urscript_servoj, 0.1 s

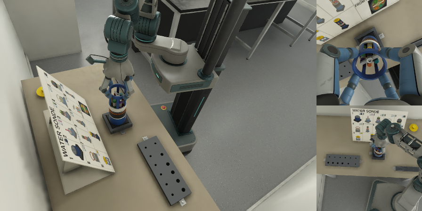R joints 25 -83 14 103 1 62 -152, 410 242 226, 1 0 -100, -87 -49 -1, 69, tips 0 -43 157, 44 0 157, 0 45 157, -44 0 157. Torso joints 590. Camera 525 795 819, -32 -57 -76, -94 31 16
servoj([0.4384, -1.4448, 0.2441, 1.8020, 0.0099, 1.0897, -2.6523])
rq_move(145)
set_thumb([0.000, -0.043, 0.157])
set_index([0.044, 0.000, 0.157])
set_middle([0.000, 0.045, 0.157])
set_ring([-0.044, 0.000, 0.157])
set_torso([0.590])

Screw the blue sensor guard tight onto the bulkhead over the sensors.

servoj([0.4393, -1.4477, 0.2433, 1.8072, 0.0095, 1.0844, -2.6501])
rq_move(169)
set_thumb([0.000, -0.021, 0.149])
set_index([0.011, 0.000, 0.144])
set_middle([0.000, 0.010, 0.144])
set_ring([-0.010, 0.000, 0.144])
